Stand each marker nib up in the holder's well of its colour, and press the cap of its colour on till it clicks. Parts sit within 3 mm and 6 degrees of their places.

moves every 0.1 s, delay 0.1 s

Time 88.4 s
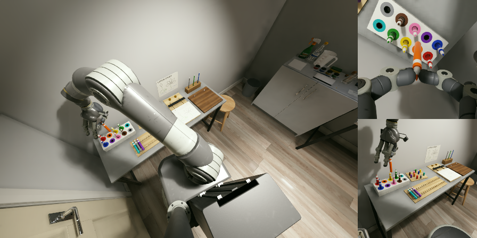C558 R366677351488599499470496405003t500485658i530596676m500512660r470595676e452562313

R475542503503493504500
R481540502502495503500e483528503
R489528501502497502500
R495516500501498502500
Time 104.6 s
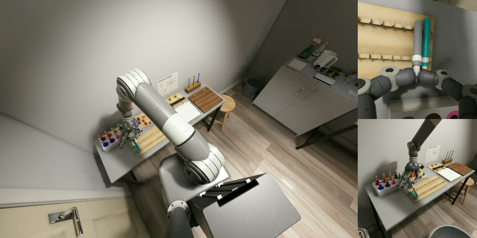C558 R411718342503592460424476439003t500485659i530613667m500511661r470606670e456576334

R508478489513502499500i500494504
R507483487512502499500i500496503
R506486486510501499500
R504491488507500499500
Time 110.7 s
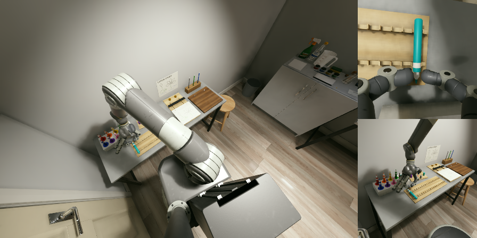C558 R407725336507594466422484439010t500482658i530625657m500516660r470622660e448579327

hold
hold
R495506503501499497500
R490513506502498494500
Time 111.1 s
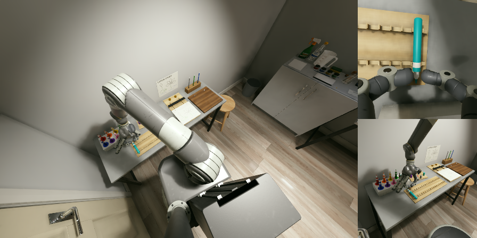C558 R407725337508594466422485439010t500482658i530625657m500516660r470622660e447581326

R490517504501498495500
R494517503501499497500
R498515502
R499512500
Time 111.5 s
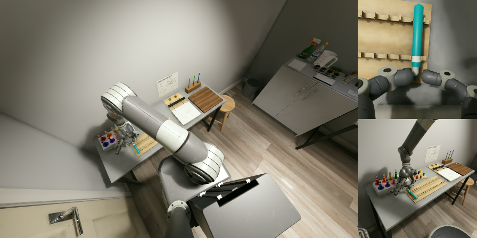C558 R403732338515594468423491437010t500482658i530625657m500516660r470622660e442590325

R499507499
hold
hold
Rt500504500m500496500r500503497
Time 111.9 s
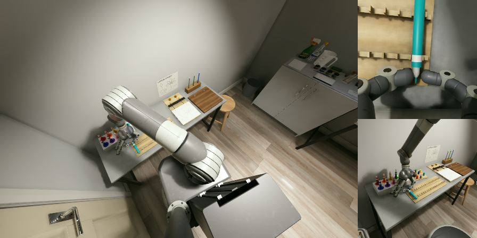C558 R403734338515594468423491437010t500482658i530625657m500516660r470622660e442591325

Rt500505500
Rt500501500m500495500
Rt500498500m500495500
Rt500501499i500499501m500498499r500503497
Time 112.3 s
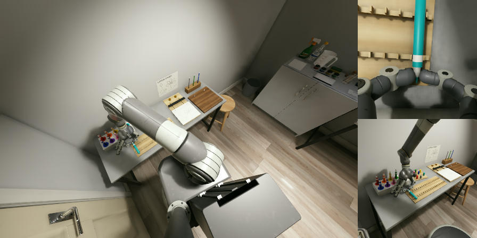C558 R403734338515594468423491437005t500484658i530625657m500512660r470621660e442591325

Rt500503498i500496504m500498498r500499501
R501499500t500505498i500493506m500498498r500497502
R501493501i500493506r500496503
R501484501t500503499i500494504
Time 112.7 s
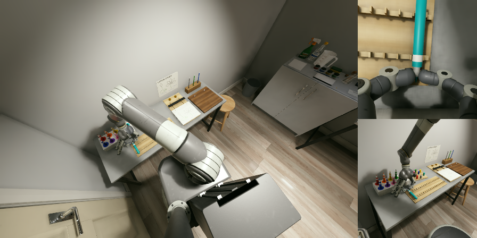C558 R403733338515594468423491437004t500485658i530619662m500512660r470617663e442590325

R504473499502500501500i500496503m500496498r500494505
R506466497504500502500i500497502r500494504
R508464495504501503500i500494504r500496503e512460485
R509467494504501504500r500501499
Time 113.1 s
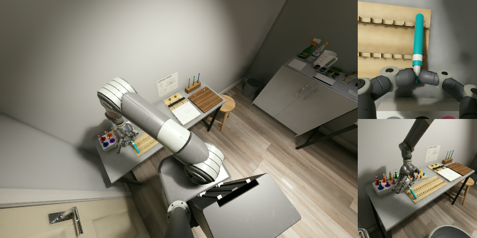C558 R406720338511596473423491437004t500485658i530613666m500512660r470609669e447576321

R510474492504500503500
R511480490504500502500i500496502
R510486490503500502500
R508491491502500502500
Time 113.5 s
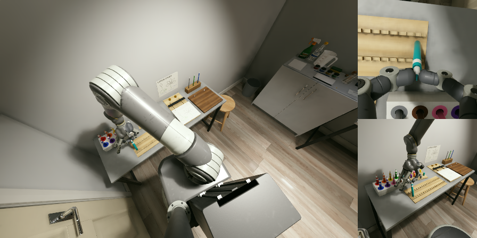C558 R410710334506597479423491437004t500485658i530607670m500512660r470611668e452563316

R505496495
hold
hold
hold
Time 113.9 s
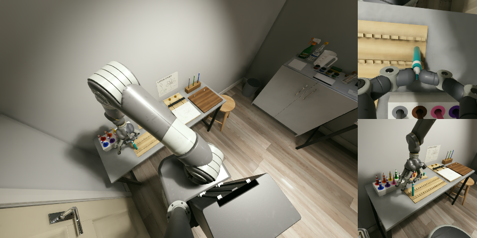C558 R411709332506598479423491437004t500485658i530607670m500512660r470611668e454561314

hold
R499489501t500504498i500499501m500494497r500503498
R498477502500499500500t500505497i500495503m500492495r500501499
R495466509501496501500i500492504m500491495r500499500
